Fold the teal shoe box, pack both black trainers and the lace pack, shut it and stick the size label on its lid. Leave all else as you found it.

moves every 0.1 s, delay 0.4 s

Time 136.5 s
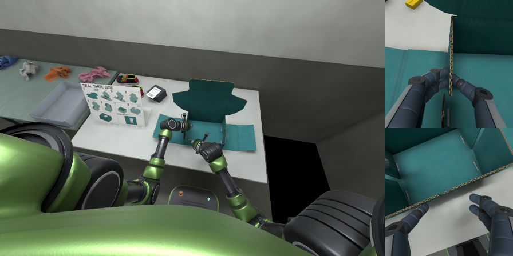C560 R517694329518591538590500457077t500453645i512547647m488547647e563658226 L490704375511581558598500481000t500507645i512493647m488494645e450659261

R505500502500497500500 L501502498510498498500
R507500502500496500500 L501503497514497497500i500524486m500517492
R508500502500496500500 L501503497517497497500
R506500501500497500500 L500503497517497497500
R504500501 L500503498515497498500
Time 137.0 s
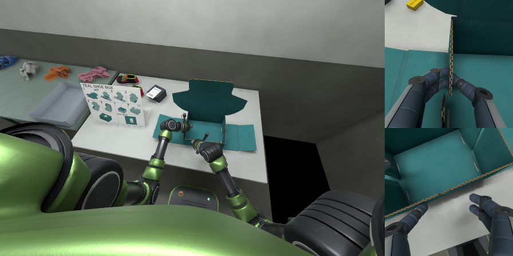C560 R517694330518591538591500458079t500451645i512547647m488547647e563658226 L490704375511579560598500482000t500508645i512493647m488494645e450659260

Rt500501500 L499503498511497499500
R501500500 L499504498508498499500
hold
Rt500502501 L500506497
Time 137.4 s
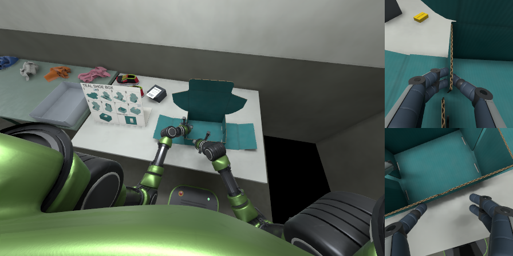C560 R519694331516591539593500462081t500449645i512547647m488547647e563658225 L490704375511567573599500486000t500508645i512493647m488494645e448659253

hold
L501506497m500516493
R501499498t500501500
R506497493500499500500
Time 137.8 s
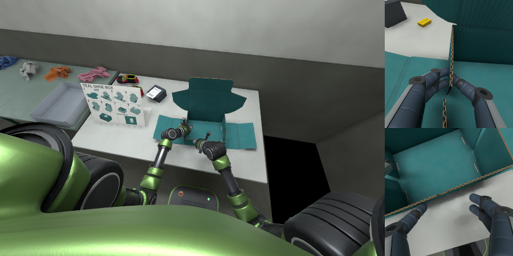C560 R520694331516591539593500462080t500450645i512547647m488547647e563658225 L490703375509564576599500488000t500508645i512494647m488494645e448659251

R514494486
R529491479497499501500
R545489475494501503500
R561490478491503504500
R571492483489505505500
